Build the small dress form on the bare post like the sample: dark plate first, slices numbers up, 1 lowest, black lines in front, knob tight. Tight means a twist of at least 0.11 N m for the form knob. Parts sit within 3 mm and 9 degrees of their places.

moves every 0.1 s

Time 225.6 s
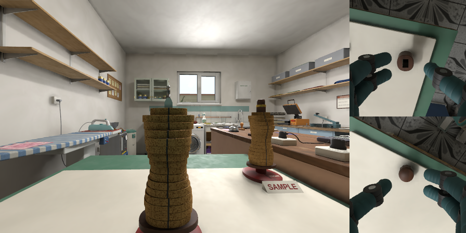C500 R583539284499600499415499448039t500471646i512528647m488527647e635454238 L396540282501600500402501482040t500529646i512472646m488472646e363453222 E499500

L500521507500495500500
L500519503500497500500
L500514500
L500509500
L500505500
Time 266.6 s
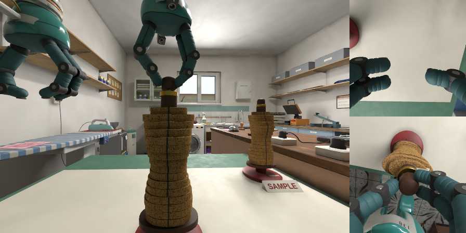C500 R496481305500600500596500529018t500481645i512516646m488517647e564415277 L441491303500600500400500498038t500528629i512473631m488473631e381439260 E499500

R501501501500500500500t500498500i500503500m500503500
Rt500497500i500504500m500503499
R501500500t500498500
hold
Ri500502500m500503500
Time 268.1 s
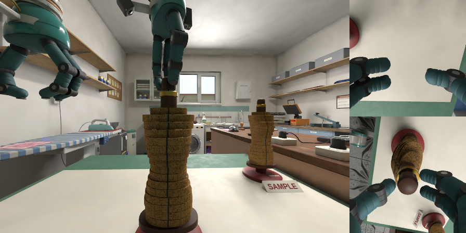C500 R497481305500600500456500590029t500476646i512522646m488523646e569428287 L441491303500600500400500498038t500528629i512473631m488473631e381439260 E499500

R500500500499444499500
R500499500498444500500
R500500501498444500500e501513507
R500501501499444500500
R500500501499443500500
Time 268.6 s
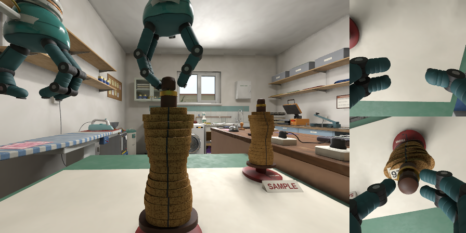C500 R497481305500600500401500516029t500476646i512522646m488523646e569435291 L441491303500600500400500498038t500528629i512473631m488473631e381439260 E499500

R500500500499443500500e497511506
R499500501499444500500
R499500500499444500500
R500500500499444500500e498508504
R499500500499443500500e499498500
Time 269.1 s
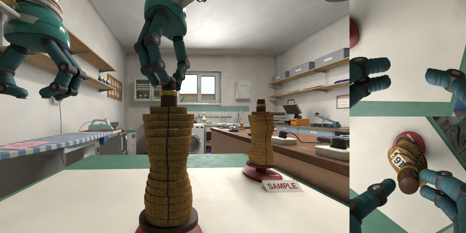C500 R497481305500600500447500415029t500476646i512522646m488523646e568441294 L441491303500600500400500498038t500528629i512473631m488473631e381439260 E499500

R499500501500444500500
R499500500500444500500e499497500
R500501500499443499500e499498499
R500499500499443500500e499499500
R499501500499444500500e500500500
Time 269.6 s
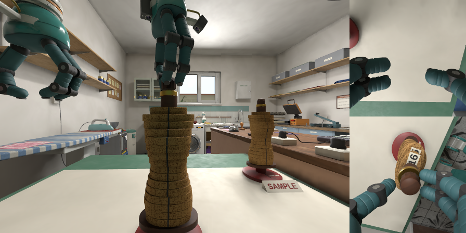C500 R497481306500600500539500408029t500476646i512522646m488523646e568441294 L441491303500600500400500498038t500528629i512473631m488473631e381439260 E499500

R499500499499444500500
R499500499499456500500e498504502
R500501500500479500500
hold
R500499500500500500500
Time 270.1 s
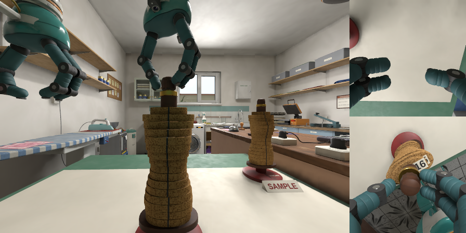C500 R496481305500600500590500457029t500476646i512522646m488523646e567442294 L441491303500600500400500498038t500528629i512473631m488473631e381439260 E499500

hold
R500500500
Rt500506500i500492501m500493501
Ri500491501m500490501
Rt500506500i500495500m500495500
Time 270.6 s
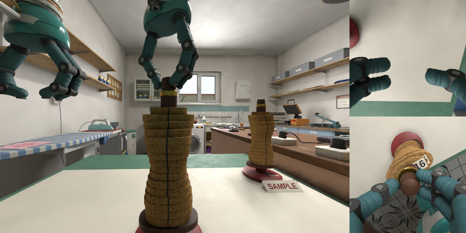C500 R496481305500600500590500456019t500481646i512517648m488518648e567442294 L441491303500600500400500498038t500528629i512473631m488473631e381439260 E499500

Ri500498499
Rt500504498i500496498m500497498
Rt500506497i500493498m500494498
Rt500508496i500492497m500492497
Rt500507497
R500500500500512500500
R500499501501535500500t500507498
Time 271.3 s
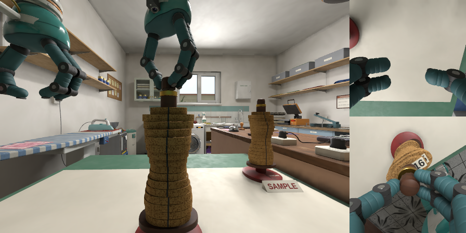C500 R496481305500600500587500450016t500483645i512516646m488517646e567442294 L441491303500600500400500498038t500528629i512473631m488473631e381439260 E499500

R500499501501550500500
R500500501501555500500e502488494
R500500501501556500500
R500500500501556500500e502486493
R500500500501556500500
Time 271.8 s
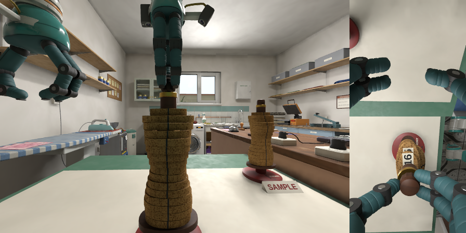C500 R497482305500600500504500400016t500483645i512516646m488517646e568436291 L441491303500600500400500498038t500528629i512473631m488473631e381439260 E499500

R500500500501556500500
R500500500501556500500e501486492
R500500501501556500500
R500500500501556500500
R500500501502556500500e500486491
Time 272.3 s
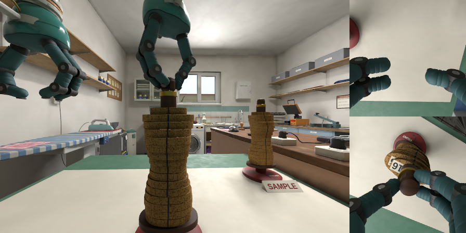C500 R497481305500600500410500456016t500483645i512516646m488516646e568429288 L441491303500600500400500498038t500528629i512473631m488473631e381439260 E499500

R500500501502556500500
R500500500501557500500e499485490
R501500501501556500500
R501500501501556500500e498486490
R500500501501556500500
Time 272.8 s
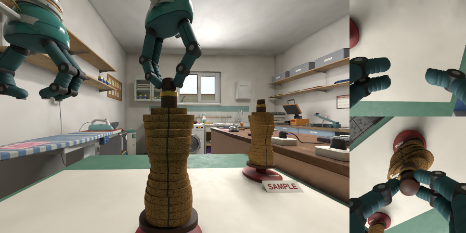C500 R497481305500600500412500548016t500483645i512516646m488516646e568422282 L441491303500600500400500498038t500528629i512473631m488473631e381439260 E499500

R500500501502556500500t500509497i500494499m500494499e495485488
R501500501502556500500
R501500501501556500500
R501500501501556500500e497493495
R501501501501557500500e498498499
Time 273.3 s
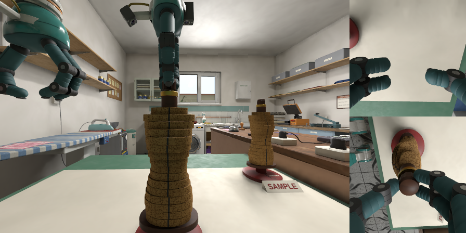C500 R496481305500600500499500600016t500482646i512515647m488516647e565415277 L441491303500600500400500498038t500528629i512473631m488473631e381439260 E499500

R501501501501557500500e500501501
R501501501501556499500e499501501
R501500502501556499500e499501501
R501501502501556500500
R501501501501543500500t500505498i500497499m500497499
